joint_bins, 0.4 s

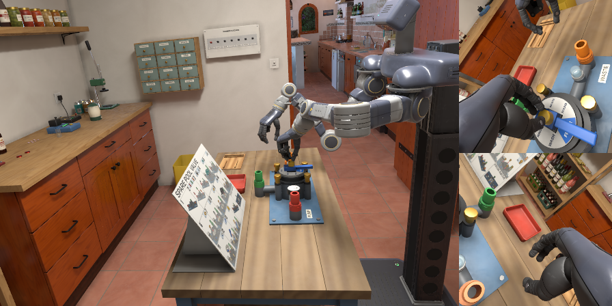R joints -5 40 12 100 13 -107 -28, 531 -170 165, 0 0 -100, 88 48 0, 35, tips 15 22 124, 24 72 126, 6 72 125, -9 40 66, -22 39 60. L joints 41 94 -96 113 67 -53 42, 449 51 157, 0 0 -100, -78 63 0, 7, tips 15 -36 124, 24 -58 125, 6 -58 125, -10 -40 66, -21 -39 59. Torso joints 569. Base. Camera 487 1324 659, 15 -93 -34, -99 -13 -10

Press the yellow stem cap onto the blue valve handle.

128 127 128 128 128 129 128 92 128 128 128 128 128 128 128 128 128 128 128 128 128 128 128 127 124 121 127 121 133 130 20 128 128 128 128 128 128 128 128 128 128 128 128 128 128 128 130 128 128 128
